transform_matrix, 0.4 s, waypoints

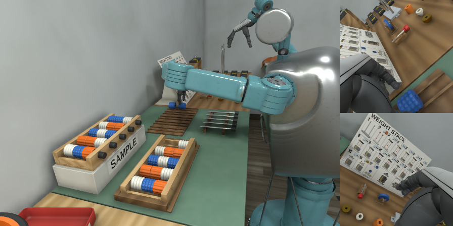R 440 -282 317, 0 0 -100, 100 0 0, 96, tips 15 -12 123, 21 106 124, 4 106 125. L 635 13 63, 0 0 -100, -30 96 0, 29, tips 15 -16 124, 15 -77 125, 6 -44 74. Base. Camera -10 939 447, 58 -73 -37, -80 -60 -7
right matrix: 0.000 1.000 0.001 0.440 1.000 0.000 0.000 -0.282 0.000 0.001 -1.000 0.317; gripper: 0.096; thumb: 0.015 -0.012 0.123; index: 0.021 0.106 0.124; middle: 0.004 0.106 0.125
left matrix: -0.955 -0.295 -0.003 0.635 -0.295 0.955 -0.001 0.013 0.003 0.000 -1.000 0.063; gripper: 0.029; thumb: 0.015 -0.016 0.124; index: 0.015 -0.077 0.125; middle: 0.006 -0.044 0.074
base: 0.000 0.000 0.000

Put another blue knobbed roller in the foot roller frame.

right matrix: 0.001 1.000 0.001 0.440 1.000 -0.001 0.000 -0.282 0.000 0.001 -1.000 0.317
left matrix: -0.954 -0.300 0.003 0.635 -0.300 0.954 -0.002 0.013 -0.002 -0.003 -1.000 0.039; thumb: 0.015 -0.017 0.124
